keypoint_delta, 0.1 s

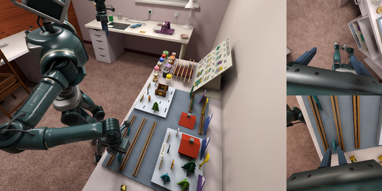R -115 650 272, 0 100 1, 94 0 -34, 19. L -281 400 1070, 0 100 0, 41 0 -91, 110. Base. Camera 1601, 0 71 71, 100 0 0

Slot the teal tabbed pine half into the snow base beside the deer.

R501504500499500500499500500 L500500500 B500500500
